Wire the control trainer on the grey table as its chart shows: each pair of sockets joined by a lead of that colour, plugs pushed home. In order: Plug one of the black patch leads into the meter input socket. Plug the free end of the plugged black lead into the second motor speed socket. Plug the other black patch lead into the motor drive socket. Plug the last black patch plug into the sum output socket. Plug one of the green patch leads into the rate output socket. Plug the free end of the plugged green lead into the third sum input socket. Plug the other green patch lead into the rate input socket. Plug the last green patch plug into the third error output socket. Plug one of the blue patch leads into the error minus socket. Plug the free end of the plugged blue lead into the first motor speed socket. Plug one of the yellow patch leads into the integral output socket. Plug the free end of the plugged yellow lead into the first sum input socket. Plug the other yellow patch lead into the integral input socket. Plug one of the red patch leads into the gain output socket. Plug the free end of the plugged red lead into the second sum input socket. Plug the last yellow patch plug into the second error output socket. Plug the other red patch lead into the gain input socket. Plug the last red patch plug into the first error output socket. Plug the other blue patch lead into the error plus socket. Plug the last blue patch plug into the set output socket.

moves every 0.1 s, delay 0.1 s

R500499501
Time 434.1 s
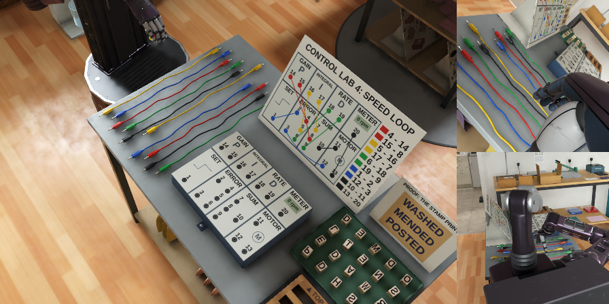C557 R443747526500600500574500433081t513490603i518589604m503590605r489590602l476588586e359719536

Rm500499500
Ri498500500m500484499r500491501l500498501
Ri496500500m500463488r500464495l502480506
Ri496500500m501454468r502447472l505455497
Rm502466464r502458456l506449473
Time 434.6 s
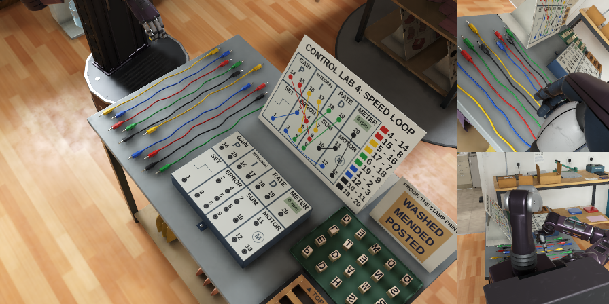C557 R443747526500600500574500433068t513490603i514589604m504551591r490551595l479564591e359719536

Rm501486474r502482464l503470461
Rl501491470
Rm500499495l500500489
Rt500501500i499498500m500500496r500501496l501500496
